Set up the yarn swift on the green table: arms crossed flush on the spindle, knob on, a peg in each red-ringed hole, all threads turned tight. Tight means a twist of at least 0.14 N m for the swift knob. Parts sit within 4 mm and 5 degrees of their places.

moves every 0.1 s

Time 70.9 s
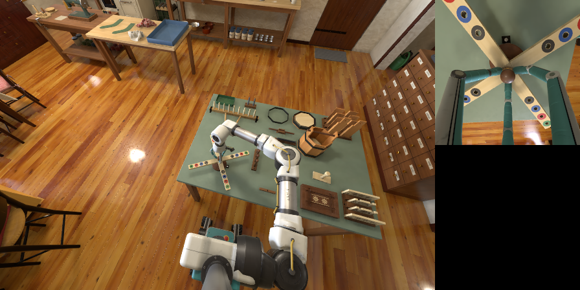C559 R499749373500600500417500444023t500482699i516509700m486510699e571655324

R500499500500568500500
R500499499500559500500
R500499499500546500500
R499499499500528500500i477487491m519485491
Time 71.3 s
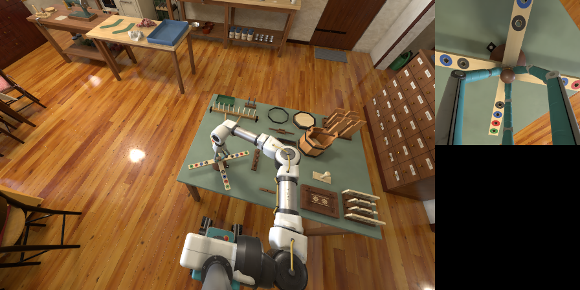C559 R499749373500600500400500505023t500482699i517509700m486510699e571654324

hold
Rt500511497i484491494m513489494
Ri484490494
Rm514490494
hold
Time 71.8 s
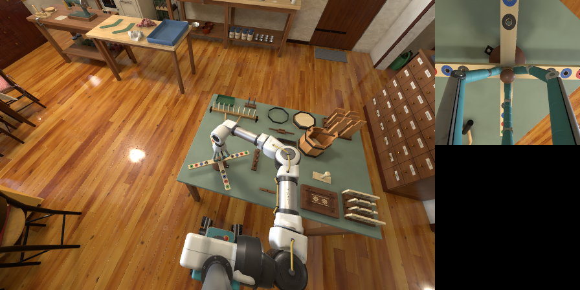C559 R499749373500600500403500523024t500481699i516510700m485509699e571654324

Rt500506498i492495497m507495497
R499499500500497499500t500500499i500500501m500499500
R499499500501485499500t500499500i501500500m499500500
R499499499501464500500t500498500i501501500m499501500
R499499499501447500500t500498500i501501499m498501500
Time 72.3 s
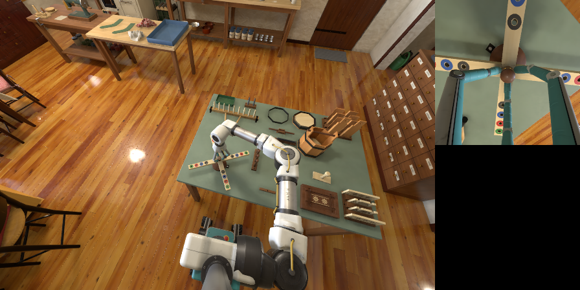C559 R500749373500600500400500507028t500479699i518511700m484510700e571654324

R500499499500437500500t500497500i502501499m498502500
R499499499500435500500t500496500i504501499m496502500
R499499499500434500500t500497500m496502500
R499499499501434500500i502501500
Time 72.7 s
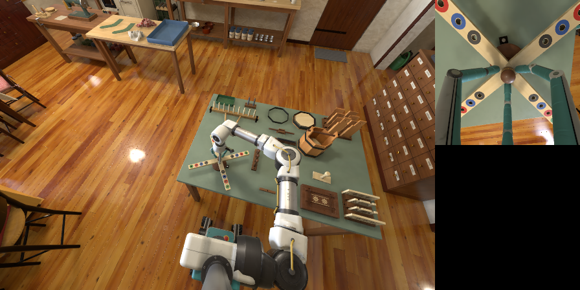C559 R499749373499600500422500438036t500475699i522512699m480512700e572655324

R499499499501433500500
R499499499501433500500e500499500
R499499499500434500500
R499499499500434500500
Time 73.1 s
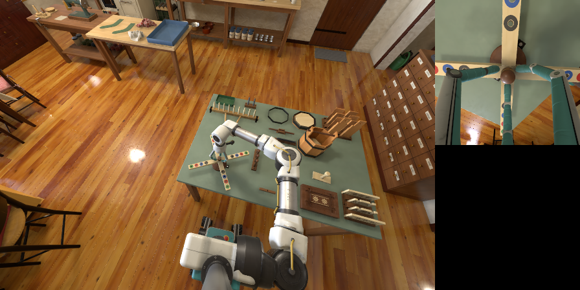C559 R499749373499600500479500402038t500475699i522513699m478513700e572656323

R499499499501434500500
R499499499501433500500
R499499500501433500500
R499499499500434500500
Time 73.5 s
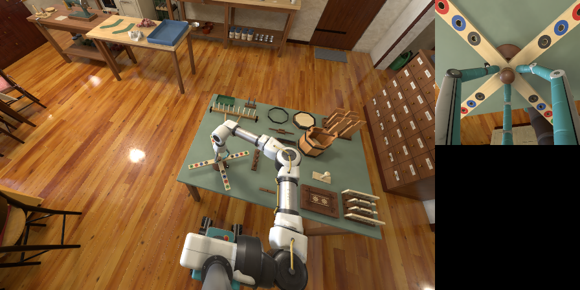C559 R499749373499600500562501421038t500475699i522513699m478513700e572657323

R499499499500434500500
R499499499501434500500
R499499499501433500500
R499499499501433500500
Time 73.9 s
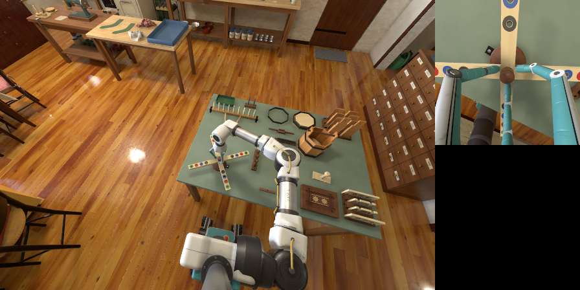C559 R499749373499600499599501487038t500475699i522513699m478513700e572658323

R499499500500434500500
R499499500500434500500
R498499500500434500500
R498499499501433500500
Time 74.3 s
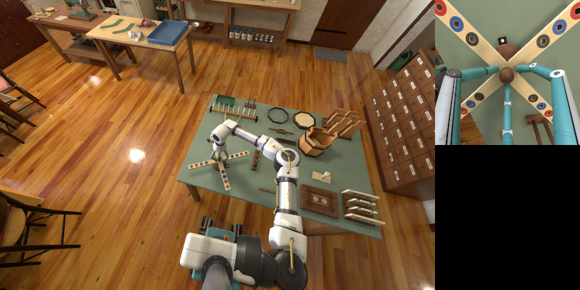C559 R500749373499600499580501560038t500475699i522513699m478513700e572658323

R499499499501433500500
R499499498501434500500
R499499499500434500500
R499499499500440500500
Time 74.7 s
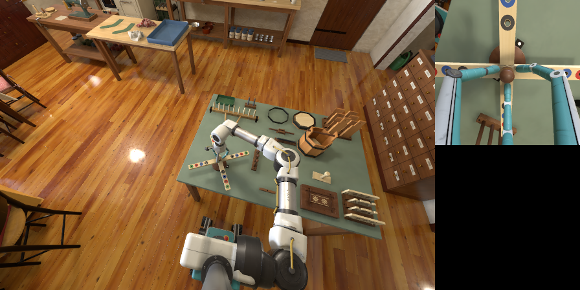C559 R499749373500600499514501599038t500475699i522513699m478513700e572659323

R499499499500450499500
R499499499500465500500
R499499499500481500500
R499499500500492500500
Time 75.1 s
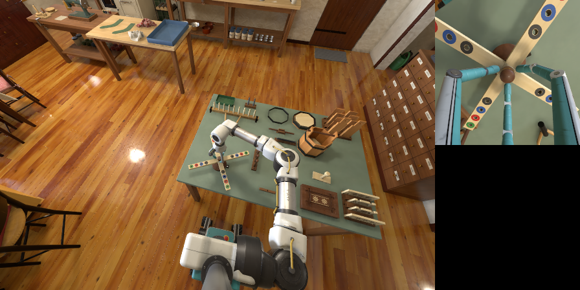C559 R500749373500600499467501594038t500475699i522513699m478513700e572659324

hold
hold
hold
R499499499500502500500t500504500i496498500m505497500
R499499499500504500500
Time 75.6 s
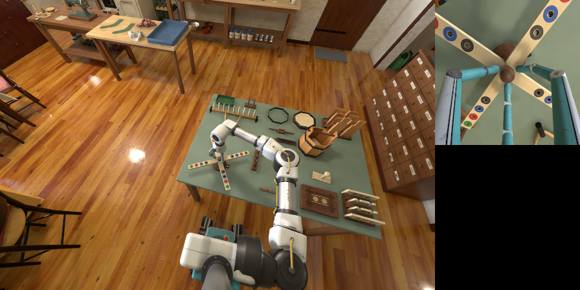C559 R500749373500600499466501594036t500476699i522513699m479512700e571659324

R498499499500505500500t500504500i496498500
R498499499500506500500t500504500i496498500m505497500
R498499499500509500500t500504500i496498500m505497500
R499499499500515499500t500499500i496497500m501499500
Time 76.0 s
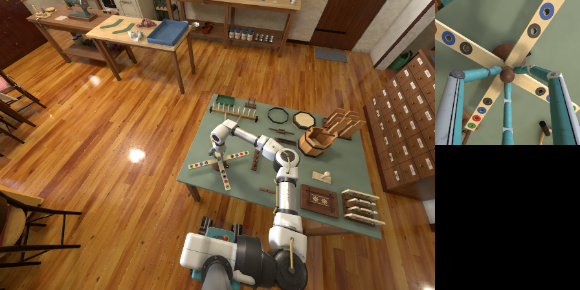C559 R499749373500600499471501596027t500479700i518510700m484510700e571659324

R499499499500532499500t500504498i495497498m506496497e498496501
R499499499500550499500t500511496i487493495m513491494
R499499499500564499500t500513496i485493494m515490494
R499499499500569499500
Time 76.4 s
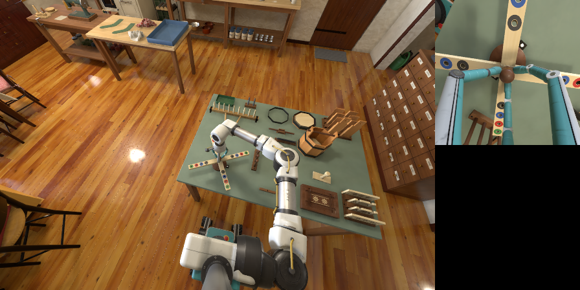C559 R500749373500600499521501598025t500480699i517509699m485509699e571658324

R499499499501570499500m514490495
R499498499501570499500
R499498499501570500500
R499499500500570500500
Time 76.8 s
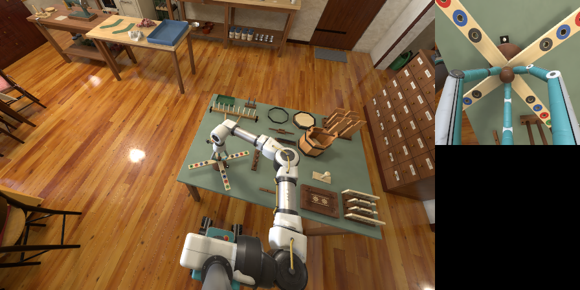C559 R500749373500600499586500551024t500480699i516509699m485509700e571658324

R498499500500570500500
R498499500500570499500m514489494
R498498500500570499500t500512497i486493495m516488493
R499498500500570499500t500513496i484491494m519487492
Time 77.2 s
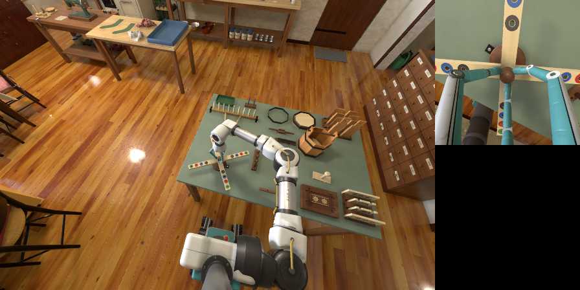C559 R499749373500600498596500473024t500481699i515510699m484509700e571658324

R499499500500571499500t500515496i482489493m521486491e500496500
R499499500500571499500t500515495m522485490
R499498500500570499500
R499499500501570499500i481488493m521485491
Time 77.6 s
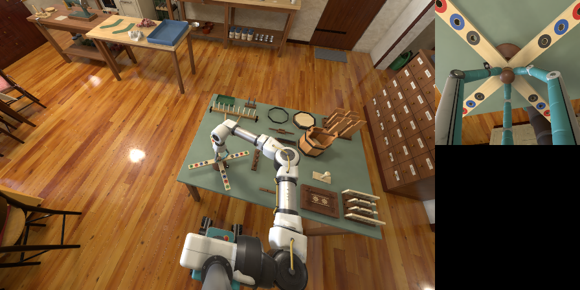C559 R499749373500600498545499411024t500482698i515510699m484509700e571656324

R499499500501570499500
R499498500500571499500
R499498500500570499500
R499499500500570499500
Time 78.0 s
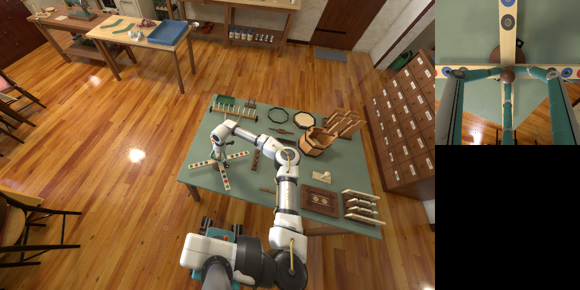C559 R499749373499600499465499406024t500482698i516510699m485510700e571656324

R499499500500570499500
R499499500500571499500
R500498500500571499500
R500498500500569499500t500514496i479489492m521484490
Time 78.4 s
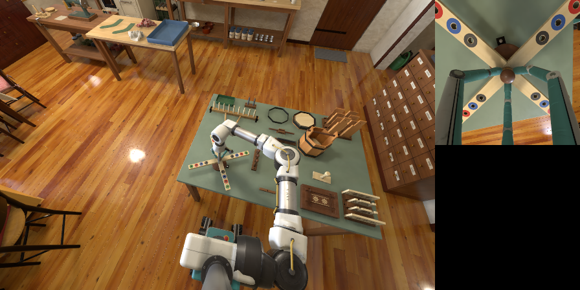C559 R499749373500600499408499462024t500482698i516510699m485510699e571655324

R500499500501559499500
R499499500501546500500
R499498500500528500500
hold
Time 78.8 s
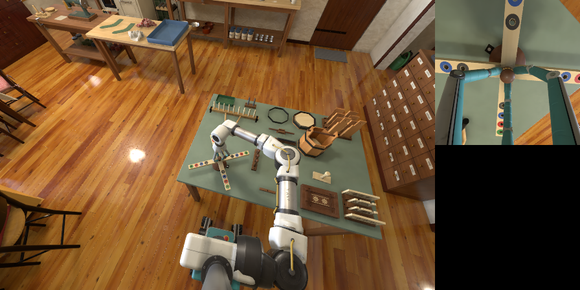C559 R499749373499600500402499520024t500481699i516509699m485509699e571654324

hold
hold
hold
R500499499501498499500t500507498i489495496m510492496
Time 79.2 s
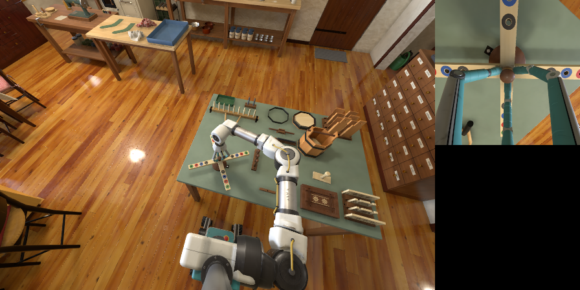C559 R499749373499600499403500523024t500481699i516509699m485509699e571655324

R500499499501492500500t500499500i500500501m501500500
R500498499501474500500i501500500m499500500e500497500
R500499499500455500500t500498500i501500500m499501500
R499499499500441500500t500498500i501500499m498501500
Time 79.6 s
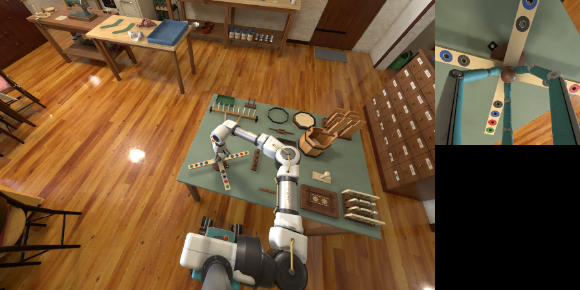C559 R500749373499600500401499490028t500479699i519511700m483510700e571654324

R499500499500436500500t500497500i502500499m498502500
R499499499501434501500i502501499m498502499
R499499499501434501500t500499500i502501500
R499499499501434501500t500499500m497501500
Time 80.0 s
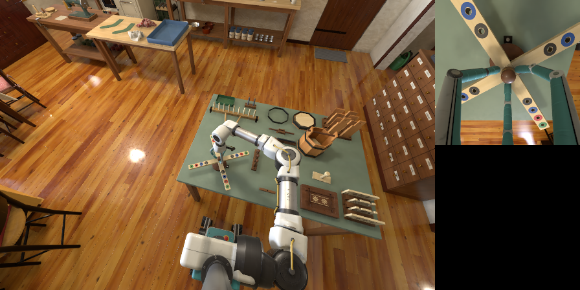C559 R499749373498600500435499424033t500477699i521512699m481512699e572656324

R499499499501434500500
R499499499501434500500t500499501
R499499499501433500500i501500500
R499499499500433500500
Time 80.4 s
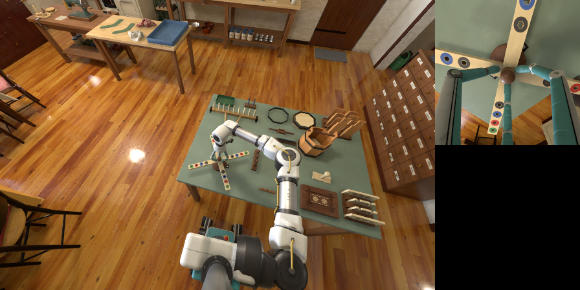C559 R500749373498600499508500400036t500476700i521512699m479512699e572657324

R499499499500433500500t500499500
R499499499500434501500
R499499499501434501500
R499499500501434501500
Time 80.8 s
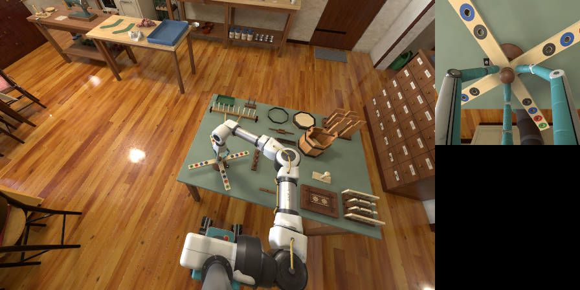C559 R500749373498600499575500434037t500475700i522512699m479512699e572658323

R498499500501434501500
R498499499501434500500
R498499499501433500500
R499499499501433500500
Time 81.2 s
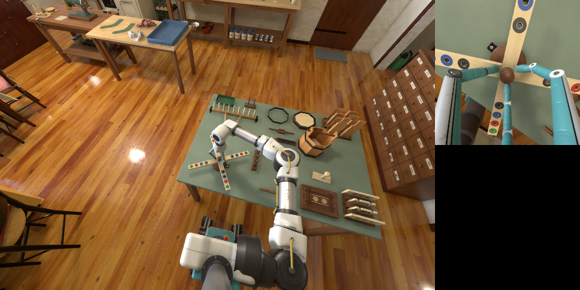C559 R499749373499600499600501506037t500475700i522512699m479512699e572659324

R499499499500433501500
R499499499500434501500
R499499499500434500500
R499499499501434500500
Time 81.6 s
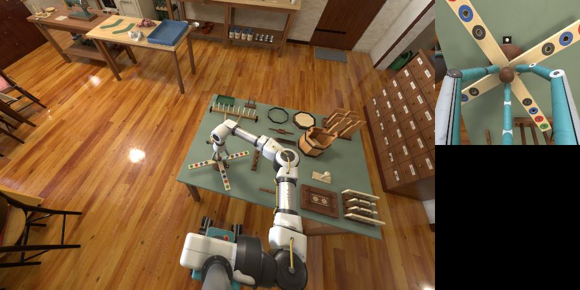C559 R500749373500600498567502575037t500475700i522512699m479512699e571659324

R499499499501434500500
R498499499500434501500
R499499499500435501500
R499499499500444500500
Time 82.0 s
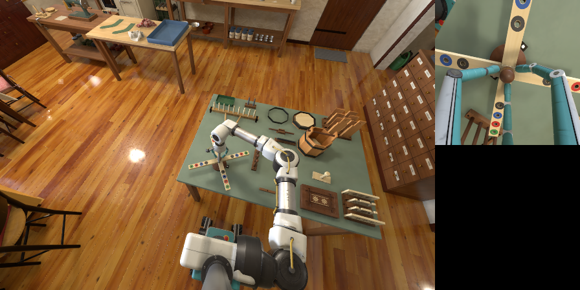C559 R499749373500600498505502600037t500475700i522512699m479512699e571660324

R499498499501456500500
R499498499501474500500
R499498500500487500500
R499499500
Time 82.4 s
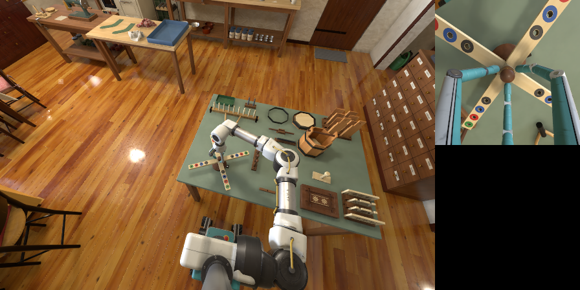C559 R500749373500600499466501594037t500475700i522512699m479512699e571660324

hold
hold
hold
R499499498500502500500t500505500i496498500m504498500e499497501
R499499498500504500500
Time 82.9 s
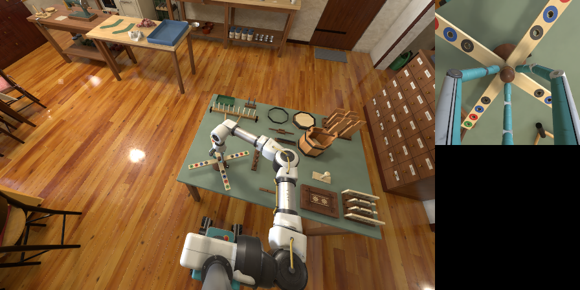C559 R500749373500600499465501594037t500475700i522512699m479512699e571660324

R499499498500505500500t500505500i496498500m504498500
R499499498500506500500t500505500i496498500m504497500
R499499499500509500500t500505500i496498500m504497500
R499499499500515500500t500502500i499499500m501499500
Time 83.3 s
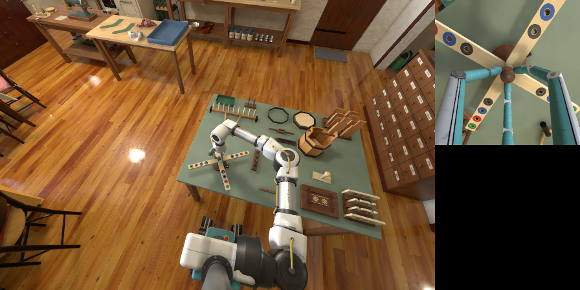C559 R499749373500600499471501596027t500481700i518510700m483510700e571658324

R499500499500532499500t500510496i487493495m512492495
R499500499500549499500t500519492i476487489m524486489
R499500499500561499500t500525489i468483485m530481485
R499499499501565499500t500524491i469483486
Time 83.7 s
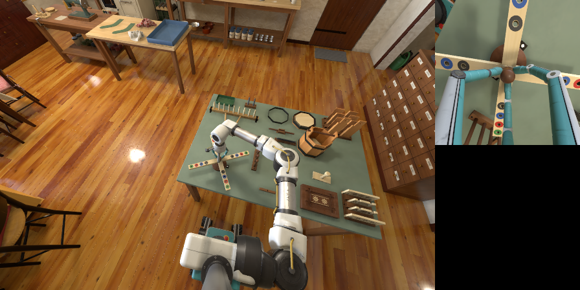C559 R500749373500600498511502599023t500482699i517509699m485510699e571658324

R499498500501566499500
R499498500500567499500i470484487
R499498500500567499500
R499498500500567499500
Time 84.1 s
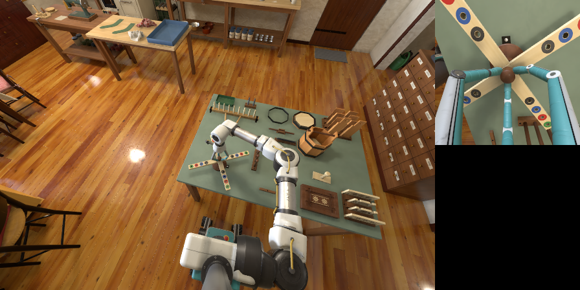C559 R499749373500600499577501564023t500483698i516509699m485509699e571658324

R499498500500567499500
R499498500500567499500
R500498499500568499500
R500498499500568499500e500496500
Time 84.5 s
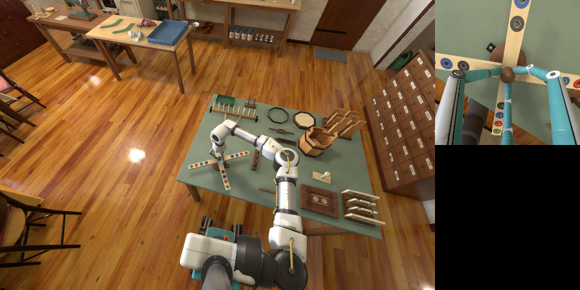C559 R499749373500600498598500481023t500483698i516509699m485509699e571658324

R500498499501567499500
R500498499500567499500
R499498499500567499500
R500498499500567499500
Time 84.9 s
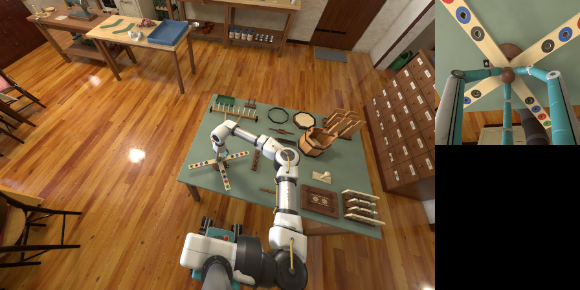C559 R500749373500600498556499417023t500483698i516509699m485509699e571657324

R499498499500567499500
R499498499500565499500
R499498499500554499500
R499498499500540499500
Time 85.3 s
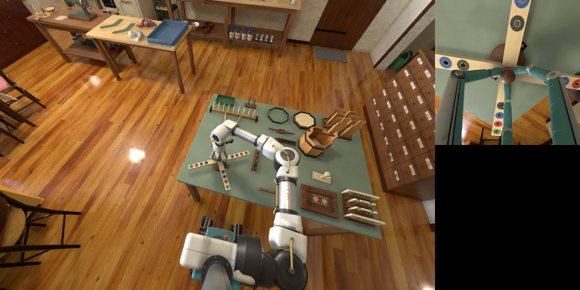C559 R500749373500600499484498401023t500483698i516510699m485509699e571657324

R499498499500530499500
R499498499500526499500
R499498499500525500500
R499498499500524500500
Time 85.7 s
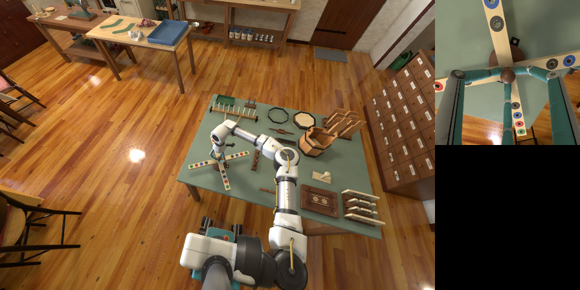C559 R500750373500600498455499410023t500483698i516510699m485509699e571657324

R499498499500524500500
R499498499500524499500
R499498498500525499500
R499498498500525499500
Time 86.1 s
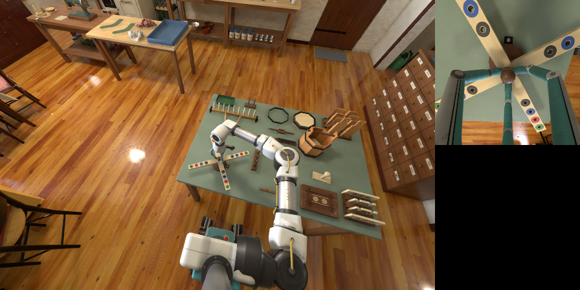C559 R500750373500600498432499427023t500483698i517509699m485510699e571657324

R499498498500525500500
R499498498500523500500t500522492i468486486m528480486e500496500
R499498498500519500500
R499498498500514499500i467488486m526478486
